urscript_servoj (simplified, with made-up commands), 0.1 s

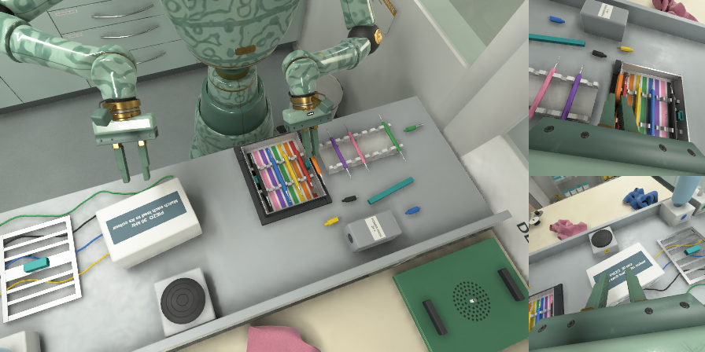R joints 61 74 -63 130 60 -84 -86, 496 -347 1078, 73 -12 -67, -16 -99 0, 30. L joints 39 20 -59 112 39 -112 -81, 491 73 950, 67 1 -74, 2 -100 0, 8. Torso joints 389. Base. Camera 872 -238 1760, -39 19 -90, 32 94 6
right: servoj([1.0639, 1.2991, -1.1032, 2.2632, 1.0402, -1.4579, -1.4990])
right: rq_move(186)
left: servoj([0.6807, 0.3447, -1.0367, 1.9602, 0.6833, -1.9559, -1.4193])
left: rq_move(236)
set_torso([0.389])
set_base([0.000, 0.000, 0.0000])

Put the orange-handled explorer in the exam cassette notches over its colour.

right: servoj([1.0641, 1.2991, -1.1031, 2.2640, 1.0402, -1.4581, -1.4987])
left: servoj([0.6926, 0.2691, -1.0777, 1.8791, 0.6346, -1.9368, -1.4031])
left: rq_move(254)
set_base([0.000, 0.000, 0.0001])
